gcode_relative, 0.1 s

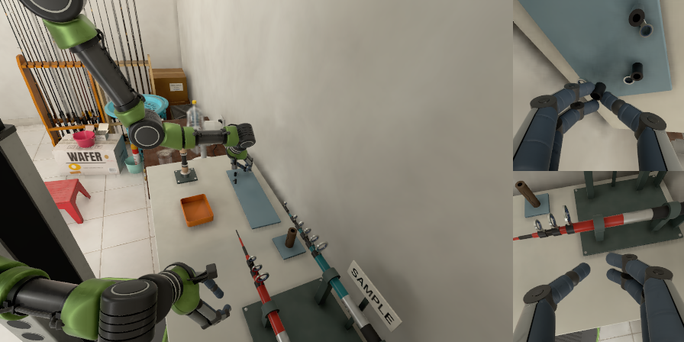R 482 -180 177, 61 16 -78, 28 -96 2, 20, tips 0 -19 145, 12 18 146, -12 17 147. L 520 493 48, 34 34 -88, -93 26 -26, 3, tips 0 11 144, 12 -13 147, -12 -6 144. Base. Camera 512 -446 747, 5 79 -61, 100 0 9

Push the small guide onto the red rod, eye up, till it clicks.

T1 G91 G1 X0.0 Y0.0 Z0.0 A0.0 B0.0 C0.0 S19.8
T2 G91 G1 X-0.5 Y-2.8 Z1.3 A-0.5 B0.0 C-3.7 S0.0
